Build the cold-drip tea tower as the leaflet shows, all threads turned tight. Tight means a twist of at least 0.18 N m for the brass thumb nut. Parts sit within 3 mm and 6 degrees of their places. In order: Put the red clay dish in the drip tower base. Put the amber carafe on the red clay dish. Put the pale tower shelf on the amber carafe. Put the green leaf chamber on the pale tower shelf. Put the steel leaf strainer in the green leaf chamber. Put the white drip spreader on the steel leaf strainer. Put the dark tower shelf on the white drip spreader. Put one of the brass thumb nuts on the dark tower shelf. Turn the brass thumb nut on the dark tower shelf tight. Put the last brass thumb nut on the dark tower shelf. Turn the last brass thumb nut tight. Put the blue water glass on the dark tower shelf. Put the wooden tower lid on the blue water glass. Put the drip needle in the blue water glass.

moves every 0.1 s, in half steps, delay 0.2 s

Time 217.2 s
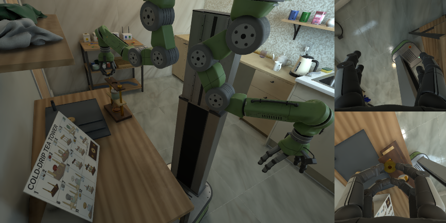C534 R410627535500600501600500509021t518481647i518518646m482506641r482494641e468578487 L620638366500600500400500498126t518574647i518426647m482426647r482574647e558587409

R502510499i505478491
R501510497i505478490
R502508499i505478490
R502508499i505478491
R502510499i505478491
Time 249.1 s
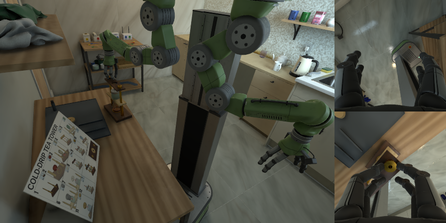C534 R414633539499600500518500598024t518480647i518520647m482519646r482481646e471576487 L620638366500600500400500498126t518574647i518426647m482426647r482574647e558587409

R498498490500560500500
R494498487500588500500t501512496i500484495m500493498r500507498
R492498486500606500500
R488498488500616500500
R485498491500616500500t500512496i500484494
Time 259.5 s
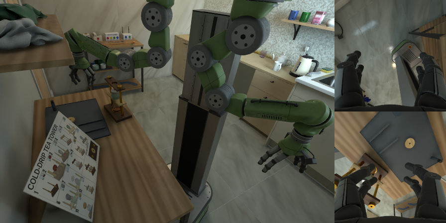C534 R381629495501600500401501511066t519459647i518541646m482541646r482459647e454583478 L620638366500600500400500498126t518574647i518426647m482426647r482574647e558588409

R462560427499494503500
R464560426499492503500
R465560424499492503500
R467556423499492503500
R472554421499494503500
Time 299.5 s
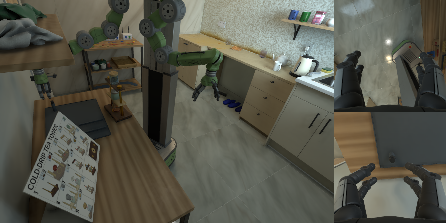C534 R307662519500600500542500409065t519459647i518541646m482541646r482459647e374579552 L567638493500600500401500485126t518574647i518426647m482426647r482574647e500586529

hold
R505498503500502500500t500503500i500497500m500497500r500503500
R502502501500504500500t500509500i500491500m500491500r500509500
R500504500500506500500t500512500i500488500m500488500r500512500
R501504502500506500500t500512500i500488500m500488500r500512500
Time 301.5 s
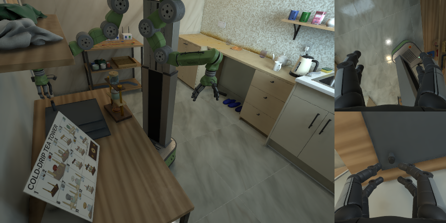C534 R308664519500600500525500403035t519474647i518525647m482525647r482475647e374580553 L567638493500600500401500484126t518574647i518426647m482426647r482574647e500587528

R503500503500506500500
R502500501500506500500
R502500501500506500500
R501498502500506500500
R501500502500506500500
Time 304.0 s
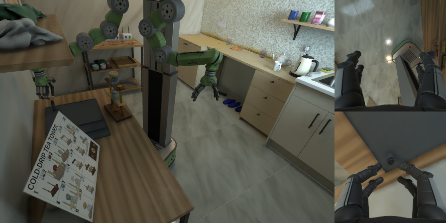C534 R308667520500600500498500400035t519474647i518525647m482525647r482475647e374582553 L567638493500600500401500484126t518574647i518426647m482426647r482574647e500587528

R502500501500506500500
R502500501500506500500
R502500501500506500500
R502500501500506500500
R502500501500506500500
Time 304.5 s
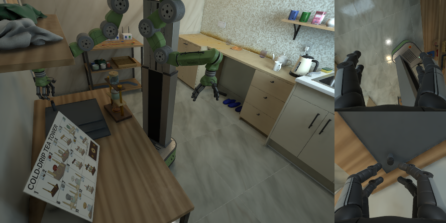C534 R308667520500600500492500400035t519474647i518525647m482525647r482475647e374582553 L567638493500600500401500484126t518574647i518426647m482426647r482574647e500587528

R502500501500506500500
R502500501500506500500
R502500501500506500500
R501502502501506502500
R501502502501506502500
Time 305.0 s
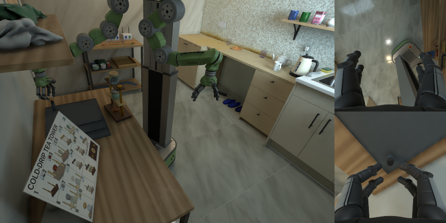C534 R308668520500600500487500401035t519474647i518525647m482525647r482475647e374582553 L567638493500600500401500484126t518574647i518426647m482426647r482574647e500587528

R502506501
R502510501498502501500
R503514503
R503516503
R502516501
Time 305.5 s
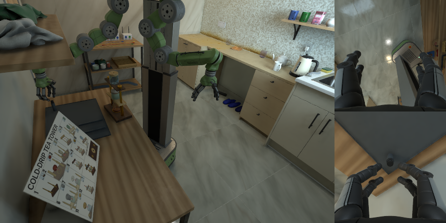C534 R308670520500600500483500401035t519474647i518525647m482525647r482475647e374583553 L567638493500600500401500484126t518574647i518426647m482426647r482574647e500587528

R502516501
R500514500500500500500
R502514501
R502508501
hold
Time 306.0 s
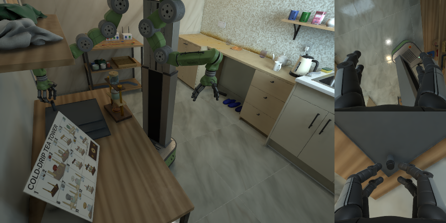C534 R308674520500600500483500402035t519474647i518525647m482525647r482475647e372583552 L567638493500600500401500484126t518574647i518426647m482426647r482574647e500587528

hold
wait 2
R502496501
R502494501
hold
hold
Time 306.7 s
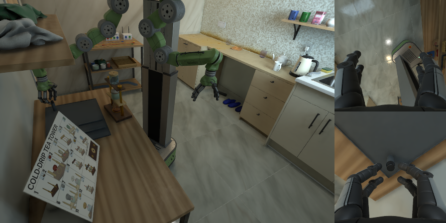C534 R308675520500600500483500402035t519474647i518525647m482525647r482475647e373583552 L567638493500600500401500484126t518574647i518426647m482426647r482574647e500587528

R500500500
R498504499
hold
hold
hold
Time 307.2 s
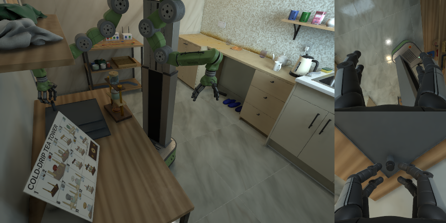C534 R308676520500600500483500402035t519474647i518525647m482525647r482475647e371582552 L567638493500600500401500484126t518574647i518426647m482426647r482574647e500587528

hold
Rt500506500i500495500m500495500r500505500
hold
Rt500507499i500495500m500495500r500506500
Rt500507500i500495500m500495500r500506500
Rt500506500i500495500m500495500r500506500
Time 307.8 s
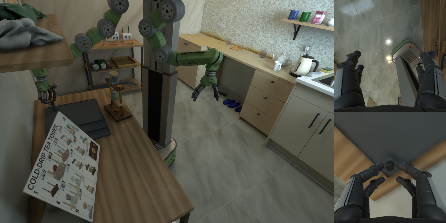C534 R308676520500600500483500402024t519480647i518521647m482521647r482480647e372582552 L567638493500600500401500484126t518574647i518426647m482426647r482574647e500587528

Rt500505500i500495500m500495500r500506500
Rt500506500i500495500m500495500r500506500
Rt500501500i500499500m500495500r500506500
Rm500495500
Rt500505498i500495498m500497499r500503498
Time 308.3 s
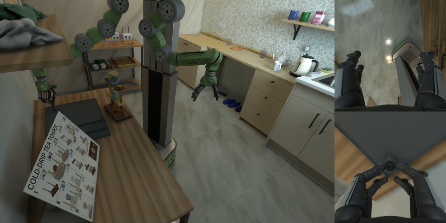C534 R308675520500600500483500402015t519486648i518517647m482514647r482488647e372582552 L567638493500600500401500484126t518574647i518426647m482426647r482574647e500587528

Rt500510496i500488496m500493496r500508496
Rt500514494i500482493m500488494r500513493
R502488501t500514494i500481492m500488494r500513494
R502470501
R500446500
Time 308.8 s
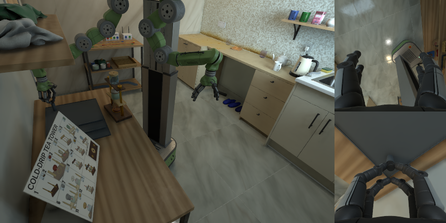C534 R308675520500600500483500401012t519488647i518516647m482507644r482495644e372582552 L567638493500600500401500484126t518574647i518426647m482426647r482574647e500587528

R502424501
R504416499
R505422496e508478500
R513428486
R525432470501496498500
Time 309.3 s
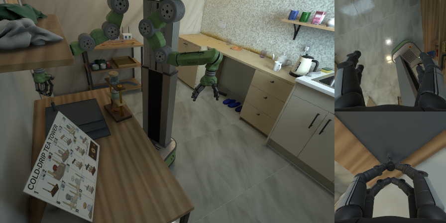C534 R308657520499600499483499402012t519488647i518516647m482507644r482496644e377581554 L567638493500600500401500484126t518574647i518426647m482426647r482574647e500586528

R538442452502494499500
R549454438502490499500
R554468433500490500500
R550482436499492498500
R542492449
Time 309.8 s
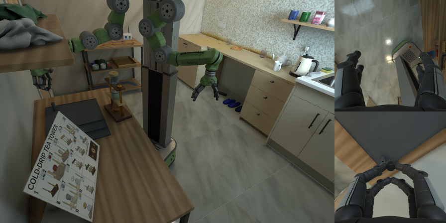C534 R318643506499600500489500401012t519488647i518516647m482507644r482496644e382578549 L567638493500600500401500484126t518574647i518426647m482426647r482574647e500586528

R529494465
R517496481
hold
R502498499
hold
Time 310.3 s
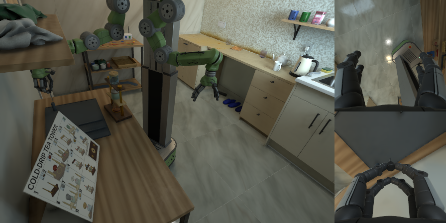C534 R325642497500600500491500400012t519488647i518516647m482507644r482496644e385578546 L567638493500600500401500484126t518574647i518426647m482426647r482574647e500586528

hold
B497501497
B489504490
R503498503 B476508479
B464513468
B454517459
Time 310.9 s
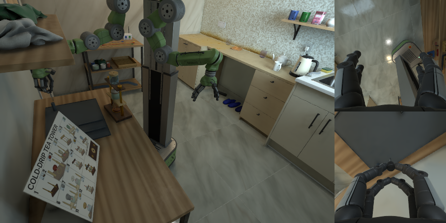C534 R325643501501600501489501401012t519488647i518516647m482507644r482496644e388578552 L567638493500600501401500486126t518574647i518426647m482426647r482574647e503586531

B447520453
B442521449
B441522447
B442522448
B447520452
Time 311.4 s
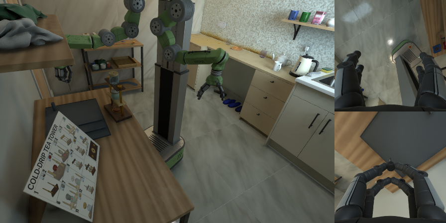C534 R341641545500600500472500404012t519488647i518516647m482507644r482496644e412578585 L579638496500600500400500503126t518574647i518426647m482426647r482574647e521586544

B453517458
B462514466
B473510476
B486505487
hold
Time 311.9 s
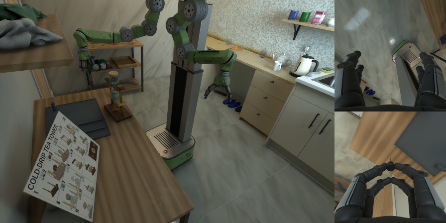C534 R362641582500600500458500409012t519488647i518516647m482507644r482496644e435578608 L589638496500600500402500519126t518574647i518426647m482426647r482574647e537586552

hold
hold
hold
hold
hold
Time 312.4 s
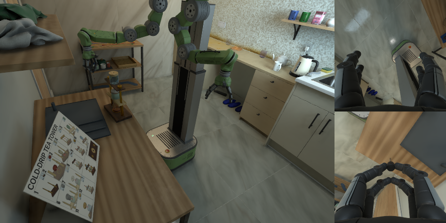C534 R362642584501600500456500410012t519488647i518516647m482507644r482496644e436578609 L588638495500600500402500520126t518574647i518426647m482426647r482574647e538586552

hold
hold
hold
hold
R510480490
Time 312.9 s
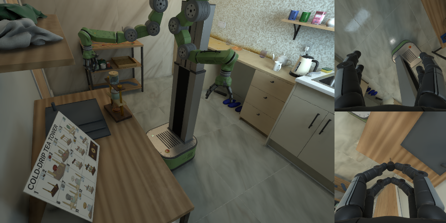C534 R364642585500600500456500410012t519488647i518516647m482507644r482496644e436578609 L589638496500600500402500520126t518574647i518426647m482426647r482574647e538586552

R525462479
R538446464500498500500
R547434453500496500500
R551426445500494500500
R555426442500490500500
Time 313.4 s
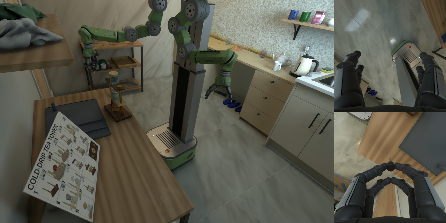C534 R368633579500600500457500410012t519488647i518516647m482507644r482496644e441576607 L589638496500600500402500520126t518574647i518426647m482426647r482574647e538586552

R553426441500490497500
R553426441500490497500
R553428441499490498500
R558430440500488500500
R559432439502488499500
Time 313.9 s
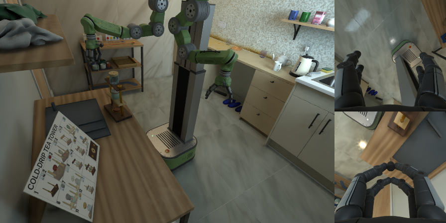C534 R382614563500600500465500406012t519488647i518516647m482507644r482496644e448568601 L589638496500600500402500520126t518574647i518426647m482426647r482574647e538586552

R560436436500490497500e517452473
R562442432499490498500e519454471
R563450431499490498500
R567460429500490500500
R567474429500490500500
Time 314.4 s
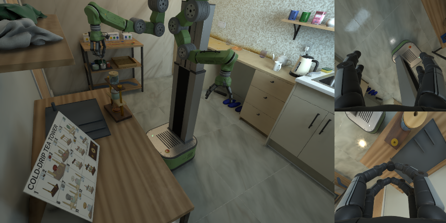C534 R398597545500600500475500403012t519488647i518516647m482507644r482496644e453557594 L589638496500600500402500520126t518574647i518426647m482426647r482574647e538586552

R563488434
R555500442499496498500
R539506459e512500479
R525506474e509494488
R514504489
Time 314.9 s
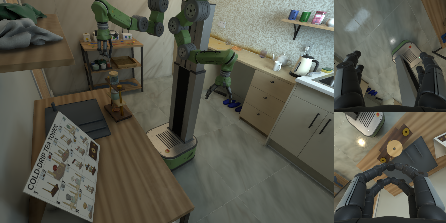C534 R414593527500600501481501402012t519488647i518516647m482507644r482496644e458555585 L589638495500600500402500520126t518574647i518426647m482426647r482574647e538586552

hold
hold
hold
hold
hold
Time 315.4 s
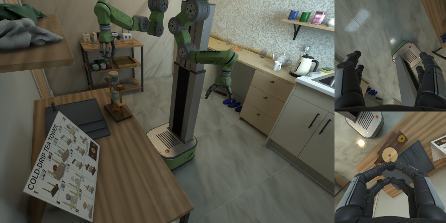C534 R417594524500600500481500402012t519488647i518516647m482507644r482496644e458555585 L589638496500600500402500520126t518574647i518426647m482426647r482574647e538586552

R501502504
R499504506
hold
hold
hold
R502500503
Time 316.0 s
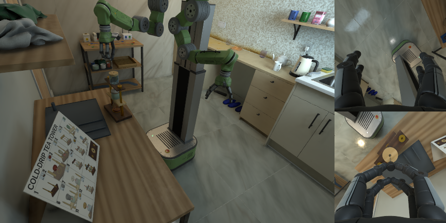C534 R416595525500600500481500402012t519488647i518516647m482507644r482496644e458555585 L589638496500600500402500520126t518574647i518426647m482426647r482574647e538586552

R506504505498500501500
R509506506
R506508505
R502508503
R501510502
R501510502
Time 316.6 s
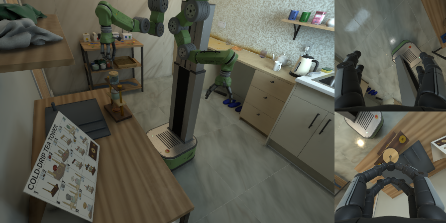C534 R418596525500600499481499402012t519488647i518516647m482507644r482496644e459558586 L589638496500600500402500520126t518574647i518426647m482426647r482574647e538586552

R501510502
R500510503
R501510504
R502508503
R501508502
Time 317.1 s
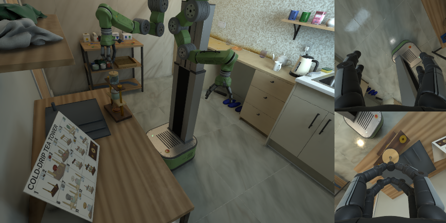C534 R417599525500600500481500402012t519488647i518516647m482507644r482496644e459560586 L589638495500600500402500520126t518574647i518426647m482426647r482574647e538586552

R500510503
R500510503
R501510502
R501508502
R502508503
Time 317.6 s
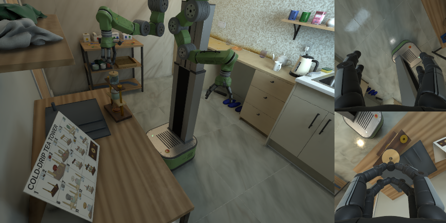C534 R417602525500600500481500402012t519488647i518516647m482507644r482496644e460562586 L589638495500600500402500520126t518574647i518426647m482426647r482574647e538586552

R501510504
R501510504
R500510503
R501510502
R501510502t499512495i500481492
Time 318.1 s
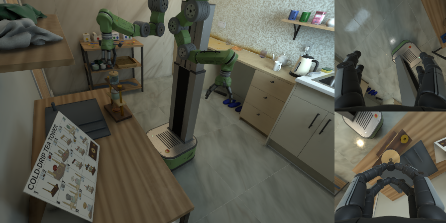C534 R418605525500600500481499402012t519488647i518516647m482507644r482496644e460564587 L589638495500600500402500520126t518574647i518426647m482426647r482574647e538586552

R502510503
R502508503
R501508502
R500510503
R500510503
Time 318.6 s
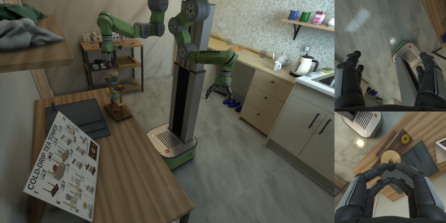C534 R418608525500600500481499402012t518488647i518516647m482507644r482496644e460566587 L589638495500600500402500520126t518574647i518426647m482426647r482574647e538586552

R501510504
R501508502
R501508502
R501508502
R501510504
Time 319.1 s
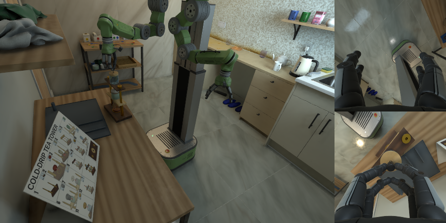C534 R418611525500600500481500402012t518488647i518516647m482507644r482496644e460568587 L589638495500600500402500520126t518574647i518426647m482426647r482574647e538586552

R501510504
R501510502
R501510502
R501510502
R500508503
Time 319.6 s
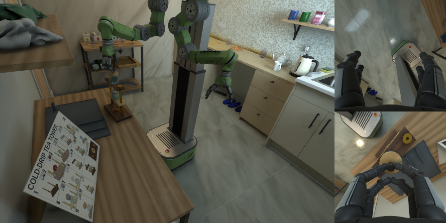C534 R418614525500600500481500402012t518488647i518516647m482507644r482496644e460570587 L589638495500600500402500520126t518574647i518426647m482426647r482574647e538586552

hold
R502502503
hold
Rt501512495i499481492
Rt501509497i499485495m500493497r500507497
Rt500503499i500495498m500498499r500502499
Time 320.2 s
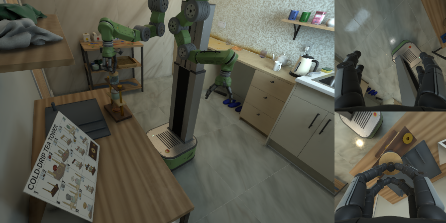C534 R418615525500600499481499402012t518488647i518516646m482507644r482496644e460571587 L589638496500600500402500520126t518574647i518426647m482426647r482574647e538586552

Rt499500500i500501500m500501500r500499500
Rt499499500i500501500m500501500r500499500
Rt500498500i500501500m500502500r500498500
R500502503t500497500i500502500m500502500r500498500
Rt500493500i500505500m500506501r500492501
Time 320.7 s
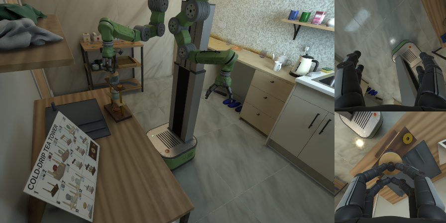C534 R418615525500600499481499402015t518487647i518518647m482509644r482494644e460571587 L589638496500600500402500520126t518574647i518426647m482426647r482574647e538586552

Rt500486500i500512500m500513502r500484502
Rt500479499i500520499m500519502r500479502
Rt501474498i500526498m500522501r500477501
Rt501481499i500525498m500518501r500482501
Rt500495500i500512499
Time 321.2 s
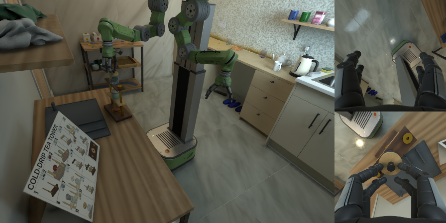C534 R418616525500600499481499402045t518469646i518531646m482523646r482477646e460571587 L589638495500600500402500520126t518574647i518426647m482426647r482574647e538586552

Rt500503501i500498501
Rt500505501i500490502
R501494502
R501478502
R502460503
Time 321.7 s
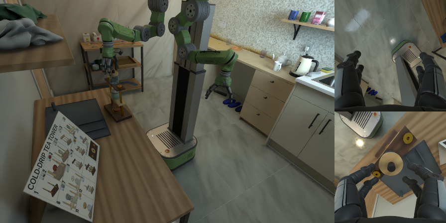C534 R418616525500600500481500402065t519461646i518542646m482538647r482463647e460571587 L589638495500600500402500520126t518574647i518426647m482426647r482574647e538586552

R507448500i500499500
R515446494
R531450485
R547460476e515468487
R560478466e521480485
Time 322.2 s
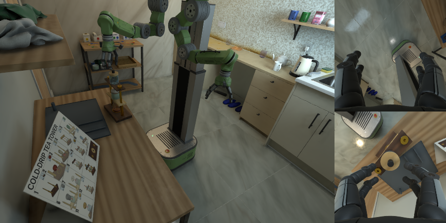C534 R420604524499600499481499402061t519462646i518538647m482538647r482462647e461563586 L589638496500600500402500520126t518574647i518426647m482426647r482574647e538586552

R569496462e524492482
R566512464e524500485
R556520469
R543520478
R528514487
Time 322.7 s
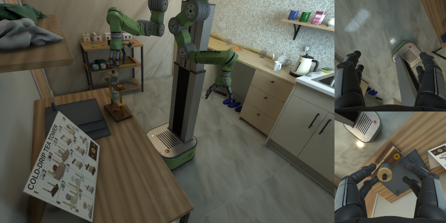C534 R436602514499600500481500402061t519462646i518538647m482538647r482462647e467561581 L589638495500600500402500520126t518574647i518426647m482426647r482574647e538586552

R514508495
R506502501
hold
hold
hold
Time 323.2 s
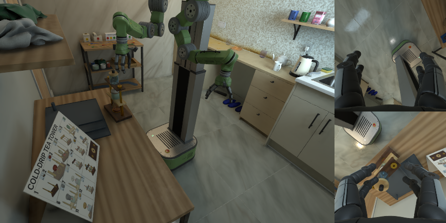C534 R441605511499600500481500402061t519462646i518538647m482538647r482462647e469563580 L589638495500600500402500520126t518574647i518426647m482426647r482574647e538586552

hold
hold
hold
hold
hold
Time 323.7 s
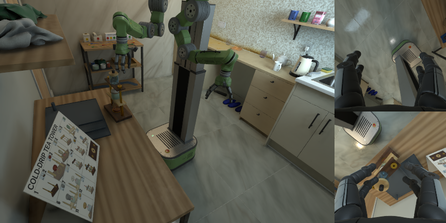C534 R441605511500600500481500402061t519462646i518538647m482538647r482462647e469563580 L589638495500600500402500520126t518574647i518426647m482426647r482574647e538586552

hold
hold
hold
hold
hold
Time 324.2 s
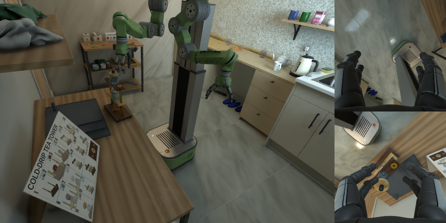C534 R441605511500600500481500402061t519462646i518538647m482538647r482462647e469563580 L589638495500600500402500520126t518574647i518426647m482426647r482574647e538586552

done
